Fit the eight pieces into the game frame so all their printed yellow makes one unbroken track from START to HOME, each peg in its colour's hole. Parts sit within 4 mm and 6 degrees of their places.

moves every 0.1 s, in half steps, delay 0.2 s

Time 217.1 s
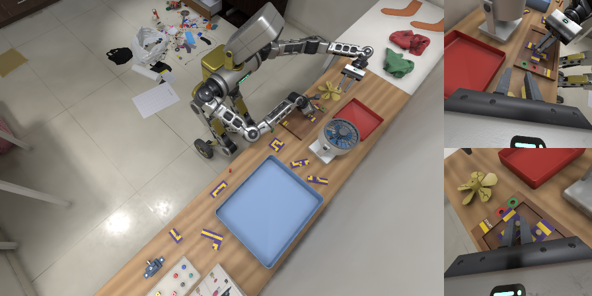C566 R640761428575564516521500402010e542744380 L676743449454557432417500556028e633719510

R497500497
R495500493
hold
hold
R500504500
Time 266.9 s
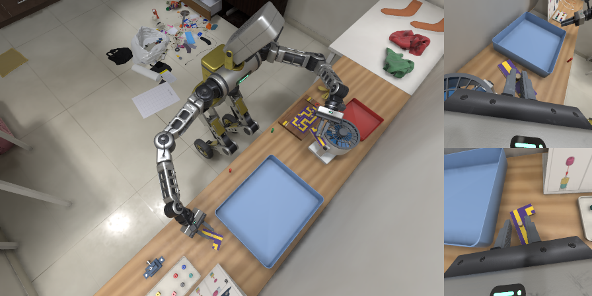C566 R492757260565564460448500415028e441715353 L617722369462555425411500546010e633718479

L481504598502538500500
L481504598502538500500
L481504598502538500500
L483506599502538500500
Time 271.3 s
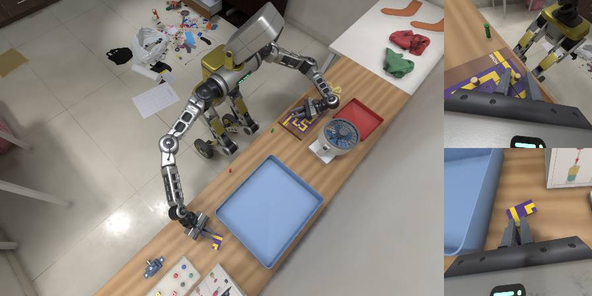C566 R494766259565564460448500415011e445717350 L607764422417555499499500600028e631738490

R500466500 L514476501500498500500
R503450503 L524468501500492500500
R510436512500498500500 L534466503500486500500
R519426525500494500500 L543466507500478500500
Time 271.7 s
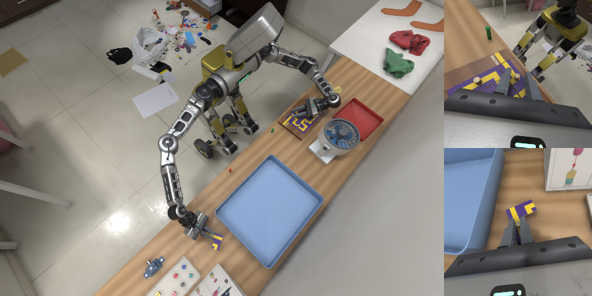C566 R494761259565564460448500415011e444716351 L609760422417555498498500600028e632736490

R529422537500490500500 L551470509500470498500
R541424550500486498500 L558474508500466498500
R548442561500486498500 L560476509500466500500
R554462571500486500500 L559478511500464500500
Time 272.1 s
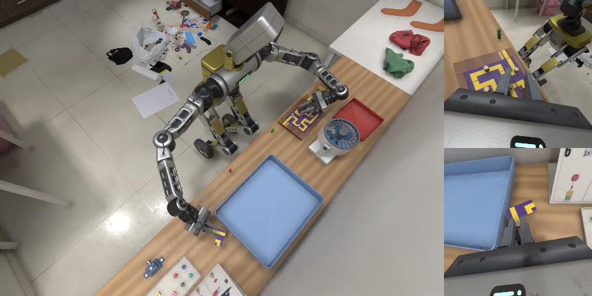C566 R499745265567564463452500412011e439713354 L619753423419556483479500598028e633732498

R561480578500484500500 L561480511500464498500
R564492583500484500500 L563482511500464498500
R566500584500486500500 L563484509500464500500
R568500586502484498500 L563486511500464500500
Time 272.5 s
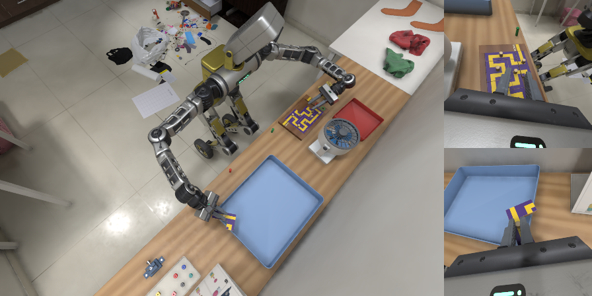C566 R513737284571564472464499407011e434713358 L635747426428557459450500587028e633729506

R566502586502484498500 L565488512500464498500
R566500586500486500500 L565488512500464498500
R566500586500486500500 L561490513500468500500
R566500586500484500500 L553494511500472500500
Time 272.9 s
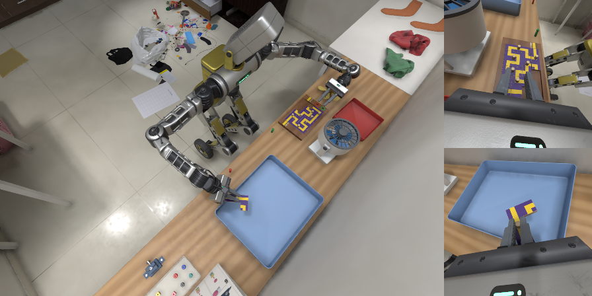C566 R526738301574564479473500404011e432713360 L647745429441557443431500572028e632727512

R566500586500484500500 L537496508500478500500
R568500586500486500500 L523498505500488500500
R566500586502486500500 L512500501500494498500
R566500586502484500500 L502500498
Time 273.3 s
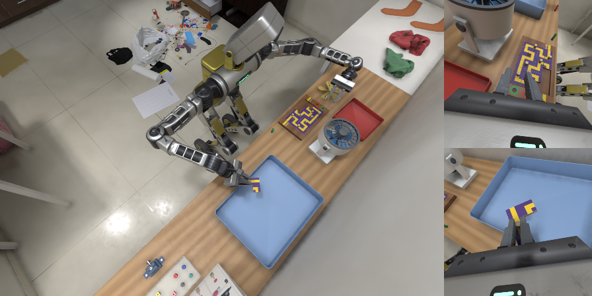C566 R542737323576564488485499401011e435713357 L658743432453557433418500557028e631726515

R566500586500484498500e536492473 Le499500504
R566500586500486498500e541488472
R564498585500486500500e547488469
R564500585500486500500
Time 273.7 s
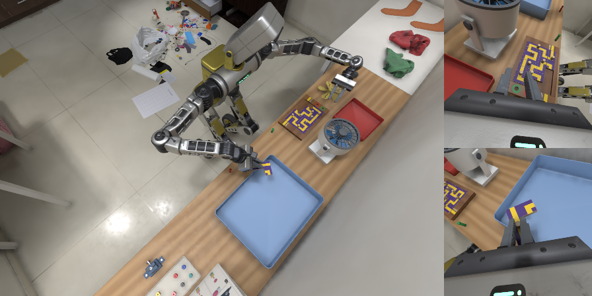C566 R556737342577564497496500400011e443712351 L658743431454558432417500556028e631726516

R566500586500486500500 L500500500
R566500586500486500500
R564500585500486500500
R564500585500484500500e587482478
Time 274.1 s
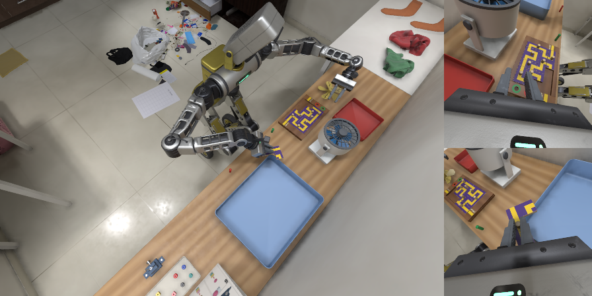C566 R569738359576565504506500400011e458710344 L658743431454558432417500556028e631726516

R564500585500484498500 Le502494500
R564498585500486498500
R564498585500486500500
R566500586500486500500
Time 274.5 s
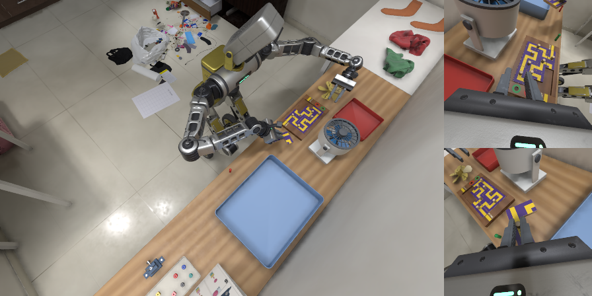C566 R583738378575564513517500402011e479706341 L658743431454558432417500556028e631725516

R564500585500486500500
R564500585500486498500
R564498585500486498500e597488527
R564498585500486500500
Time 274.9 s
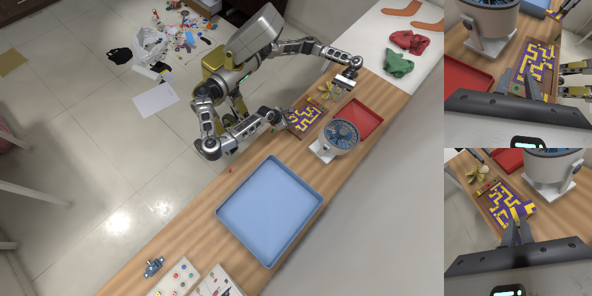C566 R597738398573565521528500404011e502705343 L658743431454558432417500556028e631725516

R564498585500486500500
R562502583500486500500
R561510580500486498500
R555522575500486498500e571512550
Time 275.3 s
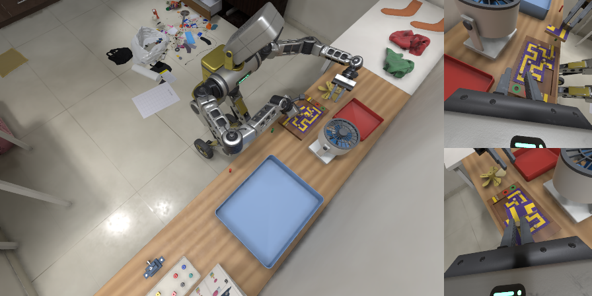C566 R613738419570565530539500408011e523704352 L658743431454558432417500556028e631725516

R549544566500486500500e560524546
R543562556500486500500e550538541
R534568544500488498500e536540532
R524564532500490498500
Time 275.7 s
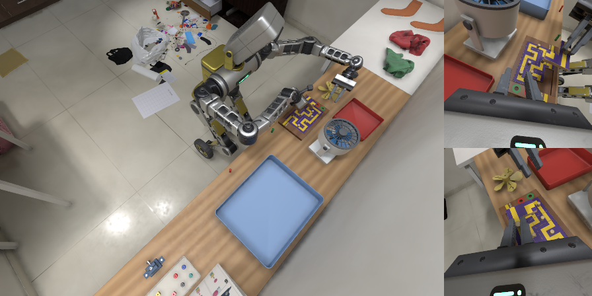C566 R623745433567565537548500412011e537709363 L658743431454558432417500556028e631725516

R515550517
R507534508500498500500
R502522502
R500516498
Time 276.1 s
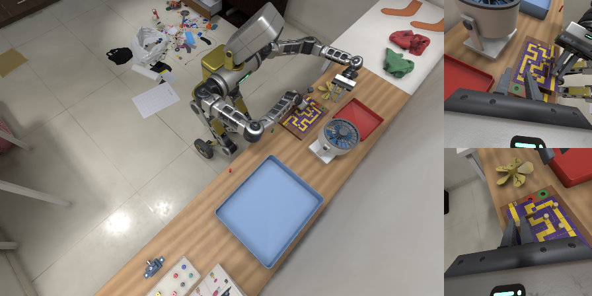C566 R628758440565564541553500415011e541716367 L658743431454558432417500556028e631725516

R498510498
hold
R500502500
hold
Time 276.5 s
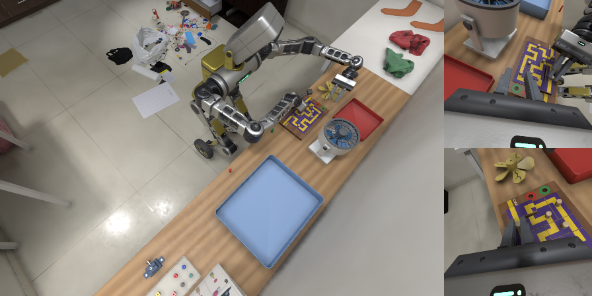C566 R628760440565564541553500416011e541717367 L658743431454557432417500556028e631725516

hold
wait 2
R502500500
R502504500
R500508500
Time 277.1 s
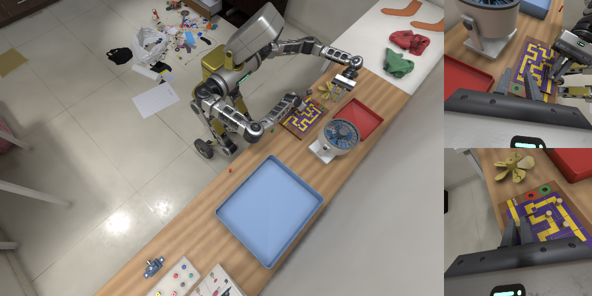C566 R628760440565564541553500415011e541717367 L658743431454558432417500556028e631725516

R500510500
R500510500
R500508502
R500506502
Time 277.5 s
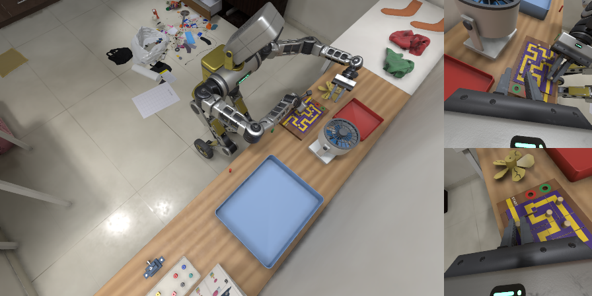C566 R628762440565564541553500415011e541718368 L658743431454557432417500556028e631725516

R500506500
R500506500
hold
hold
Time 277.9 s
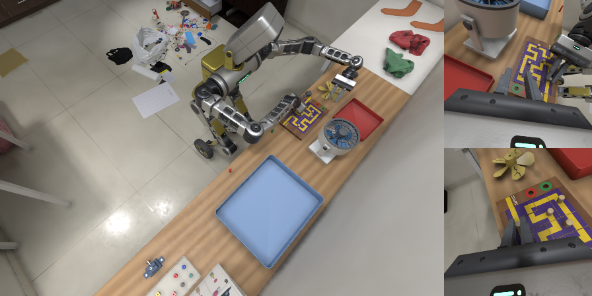C566 R628763440565564541553500416011e541719368 L658743431454558432417500556028e631725516

R500502500500500500518
hold
R500502500
hold
R498496500
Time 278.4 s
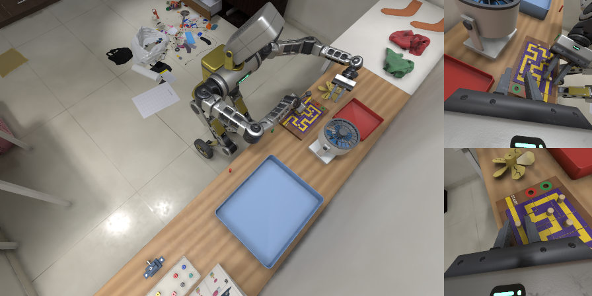C566 R628764440565564541554500416029e541719368 L658743431454558432417500556028e631725516

R497490497
R491480492
R483470486
R467466474500502500500 L493500496
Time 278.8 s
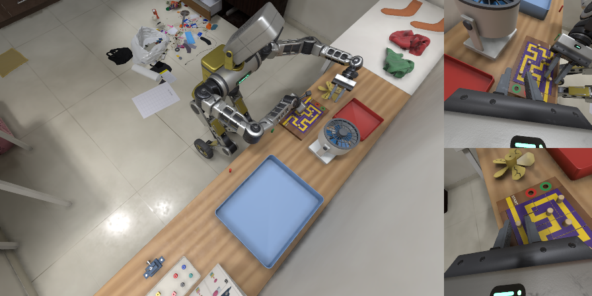C566 R626761439565564541553500415029e540718367 L658743431454557432417500556028e631725516

R452470459500506500500e458476456 L481498494
R438472448502508500500e443478449 L462498486500498500500
R429476440502508500500e428484444 L440496477502496500500
R424480435500508500500e420488446 L418496470502496500500
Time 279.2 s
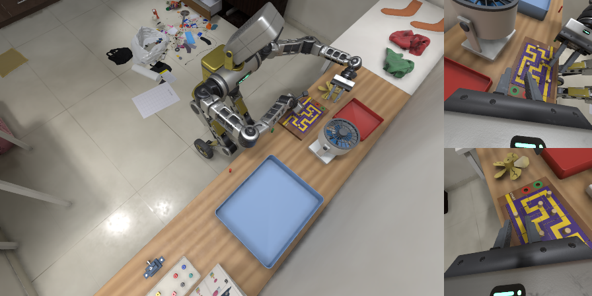C566 R615754429567564538550500413029e531713357 L652743429455558432417500555028e630725518

R422480432500510500500e412488451 L409496466500494500500
R422482432500510500500e405488455 L406500463500494500500
R422484432500508500500e400492462 L402504463500496500500
R422486432500508500500e392494469 L401506465500496500500
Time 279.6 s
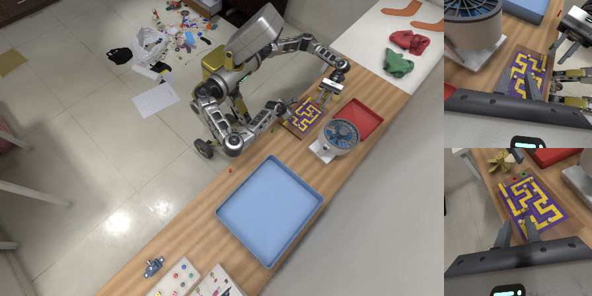C566 R600750416570563534544500410029e511711346 L635742422458558431415500552028e628725524

R420490434500510500500e386494478 L403510465500494500500
R420494432500510500500e382494489 L404512463502494500500
R420496432500510500500e374496498 L404512463502496500500
R420498432500510500500 L406516463500496500500
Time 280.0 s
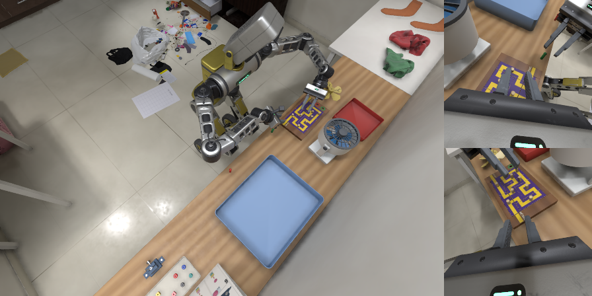C566 R580747398573563528536500407029e486710340 L610745412461559429412500548028e629725522

R422498432500508500500 L406520463500494500500
R423498430500508500500 L407524466502494500500
R420498432500510500500 L415526467502494498500
R420498432500510500500 L429526470
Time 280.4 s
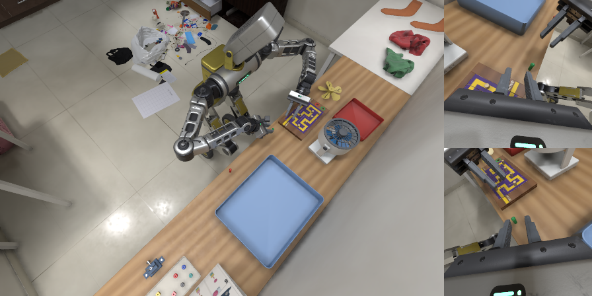C566 R563747383575562523529500404029e457711345 L590750404464560429411500545028e632728512

R420500432500510500500 L448526477500498500500
R423502430500510500500 L469524483
R423506430500508500500 L486522489500498500500
R420508432500508500500e435514576 L495518493
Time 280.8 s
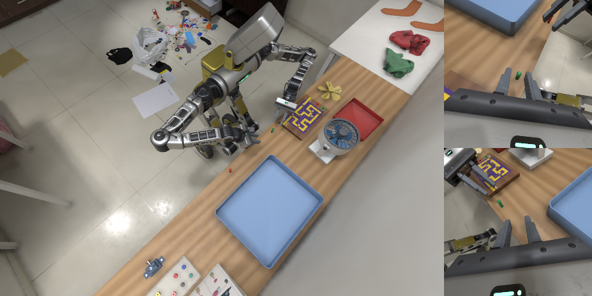C566 R547747370576562517522500403029e433714359 L580755399465560428410500544028e632734501

R420512432500510500500e444516570 L499512496
R422514432500510500500e458518563 L500506498
R422516432500508500500 L500502498
R424514435500508500500
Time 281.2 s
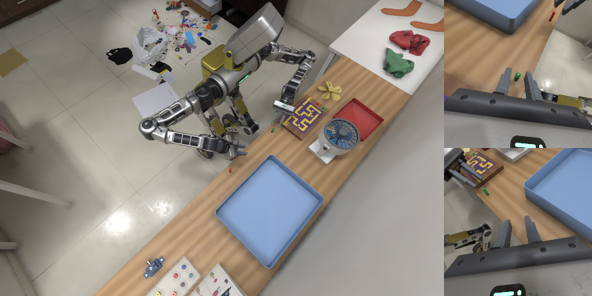C566 R530749354578562512515500401029e420717374 L579757398465560428410500543028e632735500

R429516438500508500500
R443518449498508500500
R463520463500506500500
R482520480
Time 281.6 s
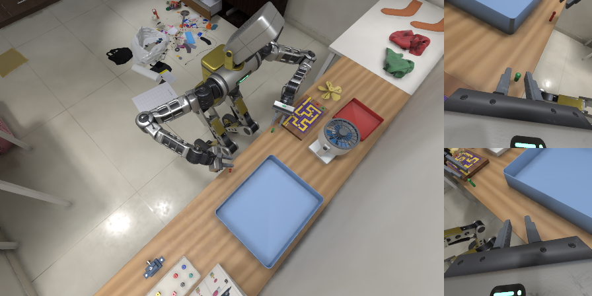C566 R515752341579561507509500400029e416719383 L579757398465560428410500543028e632735500

R498520491
R504516499
R504512501
R502506500
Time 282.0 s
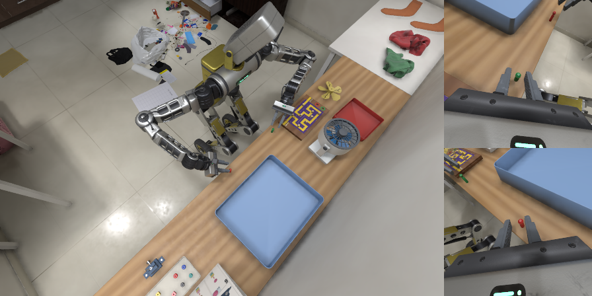C566 R513756338579561507508501400029e416719382 L579757398466560428410500543028e632735500

hold
hold
L497508497
L493518494
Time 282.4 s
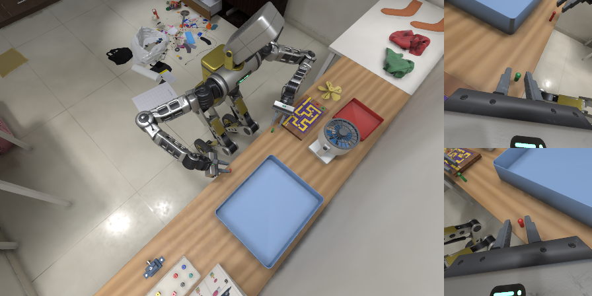C566 R513757338579561507508500400029e416719382 L579757398466560428410500543028e632735500

L491528492
L490532490
L492530490
L495524493
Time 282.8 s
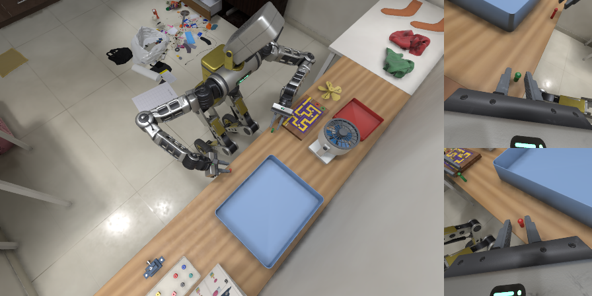C566 R513757338579561507508500400029e416719382 L577763396465560428410500543028e631739498

L497514497
L498506500
hold
L500502500
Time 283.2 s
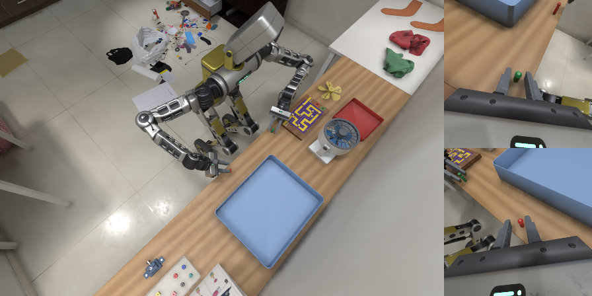C566 R513757338579561507508500400029e416719382 L576767395466560428410500543028e630741497

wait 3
L502500500500500500471
hold
L500500500
hold
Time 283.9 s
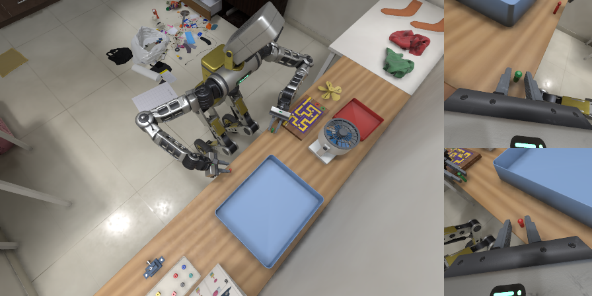C566 R513757338579561507508500400029e416719382 L577767395466560428410500543028e630741497

hold
hold
hold
hold
L500496500
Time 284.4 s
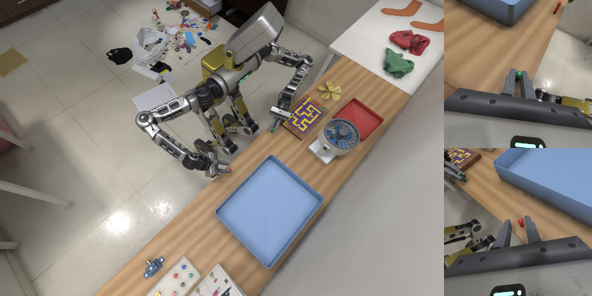C566 R513757338579561507508500400029e416719382 L576767395466560428410500543012e630741497

L500490500
L500476500
L502460500
L515452499500494500500e511472498
L535456499500488500500e510470508
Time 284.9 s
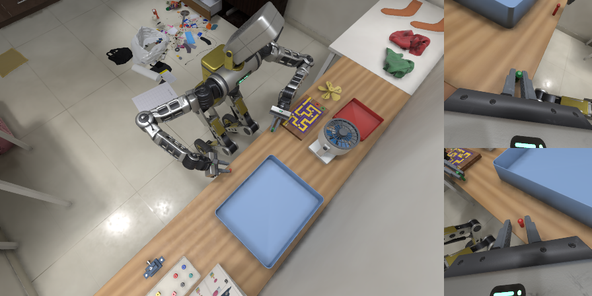C566 R513757338579561507508500400029e416719382 L577763395466560428410500543012e631739496

L558464498500480500500e508476522
R502500500 L583478495500470500500e504480529
L597486496500464500500
L601488497500462500500
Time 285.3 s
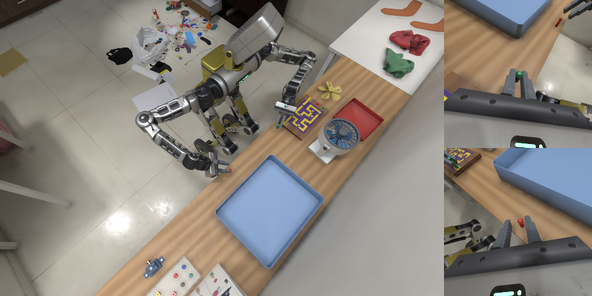C566 R513757338579561507508500400029e416719382 L586754395474560424405500532012e632733501

L598490501500462500500
L597492506498462500500
L589496515498464500500
L580498525500464500500
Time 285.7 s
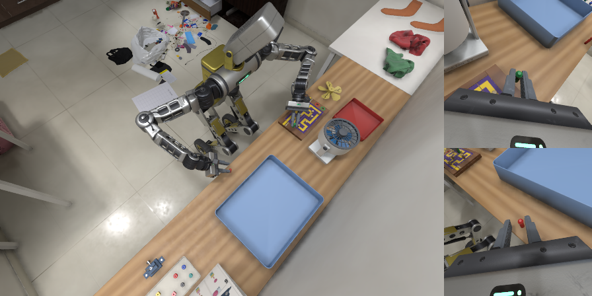C566 R513757338579561507508500400029e416719382 L608752395497560420400500504012e632731507

L575500530500462500500
L573500532500462500500
L573502532500462500500
L573500532500462500500e497490516
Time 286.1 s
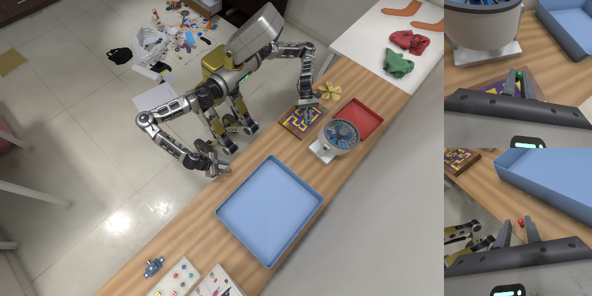C566 R513757338579561507508500400029e416719382 L626751401519560422403500476012e631730514

L568502537500464500500
L563504542500464500500
L557508551502462500500
L549510559502462500500
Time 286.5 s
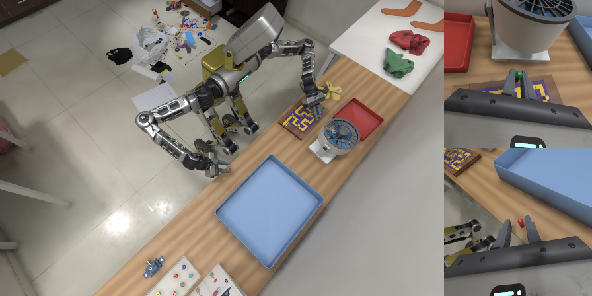C566 R513757338579561507508500400029e416719382 L642751410541560431414500449012e629729519

L543512565500462498500
L541514566500464498500
L536514561500466500500
L530516551500472500500
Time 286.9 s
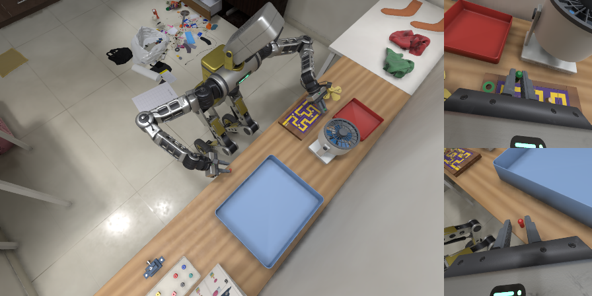C566 R513757338579561507508500400029e416719382 L653754425561560448434500424012e627728525

L519520535500480500500
L508522518500490500500
L503520507502496500500
L502516502
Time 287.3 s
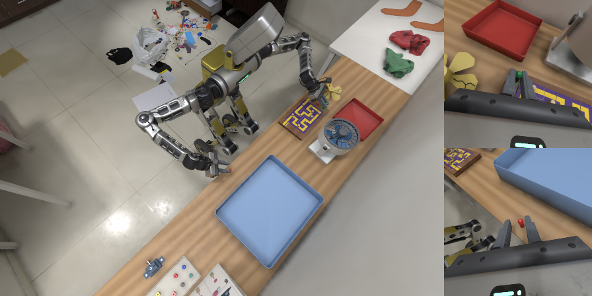C566 R513757338579561507508500400029e416719382 L658758433568559457447500415012e625728528

L500512500
L500508498
hold
hold
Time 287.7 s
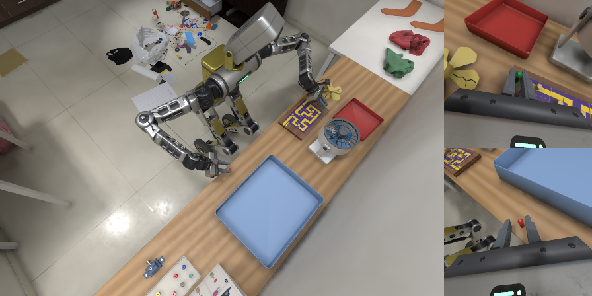C566 R513757338579561507508500400029e416719382 L658761434568560458448501415012e625728528

hold
L500500500
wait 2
R504508499 L502500500
R509518498
R513528497 L502502500
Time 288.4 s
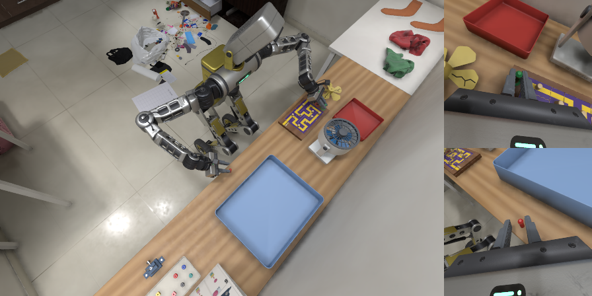C566 R514758338579561507508500400029e416719382 L658761433568560458448501415012e625729528

R515532497 L502504500
R513530497 L502506500
R509524498 L500508500
R504514499 L498508500
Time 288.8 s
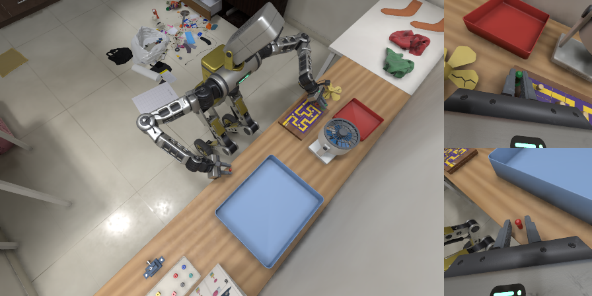C566 R517765337579561507508500400029e418719378 L658762434568560458448501415012e625729528

R502506500 L498508500
R500504500 L500508500
L500506500
R500500500
